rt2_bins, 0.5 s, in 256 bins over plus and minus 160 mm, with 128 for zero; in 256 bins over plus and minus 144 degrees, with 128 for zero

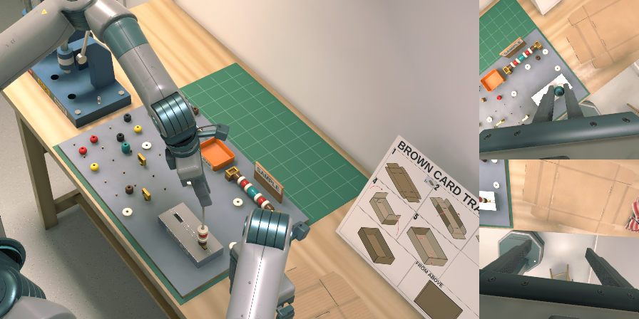R 463 -440 272, 0 0 -100, 0 -100 0, 128. L 552 -109 226, 23 -11 -97, -43 -90 0, 22. Base. Camera -8 -986 1480, 40 54 -74, 84 -54 5

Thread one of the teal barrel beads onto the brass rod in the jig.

0 128 128 128 128 128 128 0 129 128 123 128 128 128 255 128 128 128
